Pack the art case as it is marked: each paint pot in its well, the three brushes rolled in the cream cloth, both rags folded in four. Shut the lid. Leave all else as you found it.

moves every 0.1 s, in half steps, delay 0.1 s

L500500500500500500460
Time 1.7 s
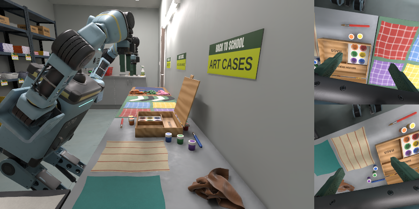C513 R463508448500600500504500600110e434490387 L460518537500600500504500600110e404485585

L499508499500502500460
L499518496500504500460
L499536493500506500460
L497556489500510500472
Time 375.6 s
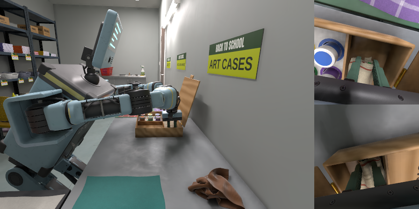C513 R523598477505599510400505494017e483535405 L522598533506600495600494506027e457547581

R501504501500500500492 L500504500501500501490
R501504501500500500492
hold
hold
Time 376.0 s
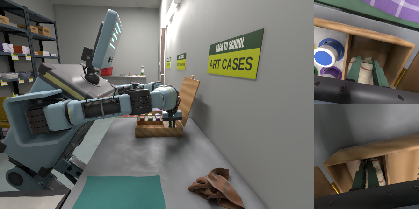C513 R523597477505599510400505494007e483536405 L522598532506600495600495506026e457547581

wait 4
L500502500
hold
L501504501
hold
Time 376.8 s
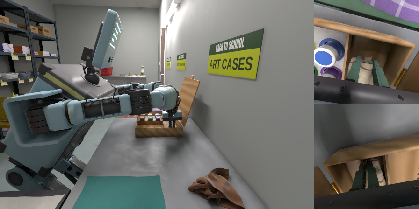C513 R523597477505599510400505494007e483535405 L522598532506600495600495506026e457547581

hold
hold
hold
hold
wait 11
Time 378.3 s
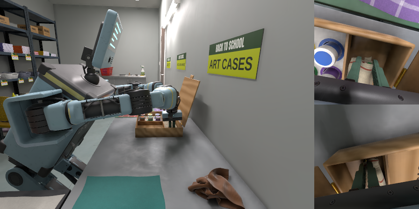C513 R523597477505599510400505494007e483535405 L522598533506600495600495506026e457547581

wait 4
L500502500
hold
L501504501
hold
hold
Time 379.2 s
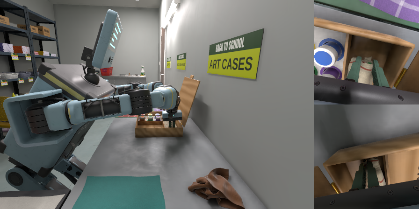C513 R523597477505599510400505494007e483535405 L522598533506600495600495506026e457547581

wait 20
R500504500 L500500500
R500500500 L500498500
R500496500 L500494500
R500492500500500500495 L500490500
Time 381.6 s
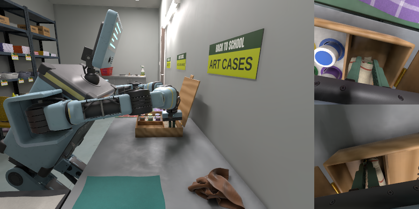C513 R523597477505599510400505494007e483535405 L522597533505600495600495506026e457547581

R500490500 L500490500
R500490500 L500490500
R500492500 L500490500
R500494500 L500492500
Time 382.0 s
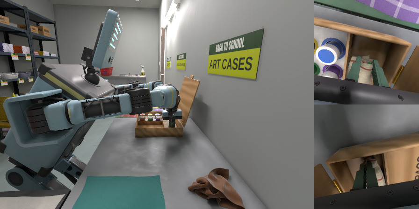C513 R523596477505599510400505493004e483535405 L522595533505600495600495506026e457547581

hold
hold
hold
R500492500 L500492500
R500480500 L500482500
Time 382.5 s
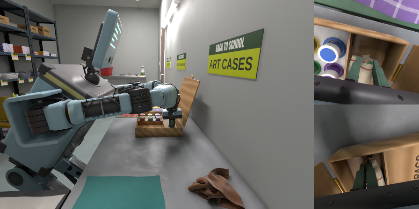C513 R523595477505599510400505494004e482534405 L522594533505600495600495506026e457546581

R500466500 L500466500
R499454499 L500456500
R499446499 L500448500499498499500
R499446499e493468504 L499446499
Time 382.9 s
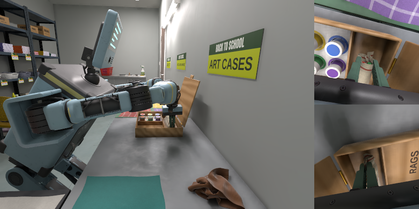C513 R523588477505599510400505494004e482531405 L522588533506600495600495506026e458544581

R500450492 L499450493
R498456482 L498458482
R500470460 L500468460
R498480442 L501480442e527484476
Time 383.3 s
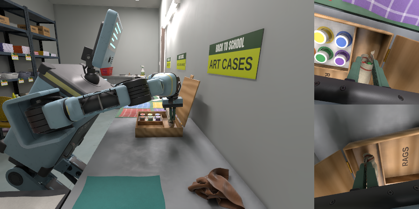C513 R523577475505599510400505494004e481525403 L521577531506600495600494507026e459541579

R498488428 L499488429
R498492422e499488424 L496492424
R499496421e495488425 L498494422
R498498422 L498496422
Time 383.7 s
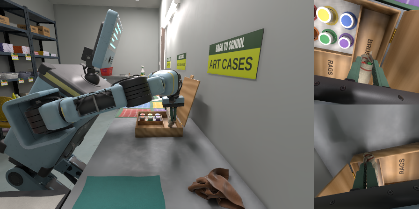C513 R523573458505599510400506494004e481521384 L521573514506600495600494507026e468537570

R498498422 L498498422
R498498422 L498500422
R496502421e484498431 L499500421e533488449
R496502421 L499500421500500500500
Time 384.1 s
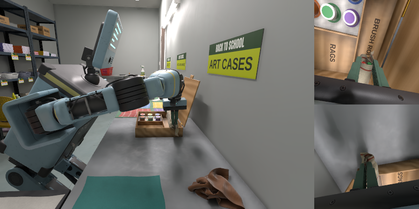C513 R522573443505599510400505493004e479522372 L521573499506600495600495507026e475537562

R496500421 L498500422
R496502421497500500500 L498502422
R498502422e474502441 L498502422
R498502422e471504441 L498502422
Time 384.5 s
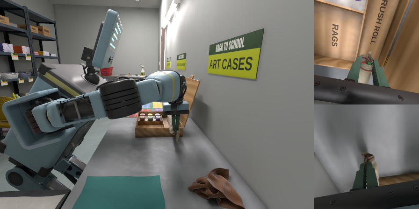C513 R522573425505599509400506493004e475523357 L521573481506600495600495507026e482535550

R496500421e470506442 L498500422
R496504424e470506448 L496502424
R498512434 L495512434
R497522443 L497522446
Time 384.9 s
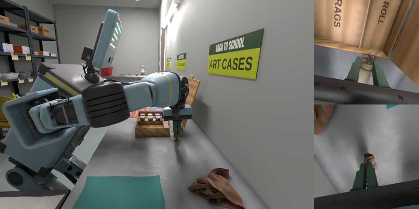C513 R521574408505599509400506493004e468524344 L520574464505600495600495507026e487534536

R497532458 L498530459e508508466
R497538469 L497536469e505510477
R497530480 L497530480
R498520487 L498520487
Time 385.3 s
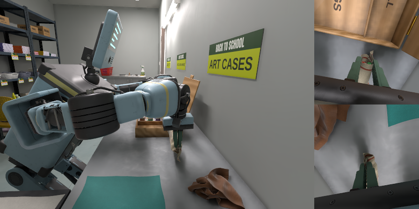C513 R520580398505599509400505493004e464528337 L519580454506600495600495507026e489536528

R499510493 L500510494
hold
hold
hold
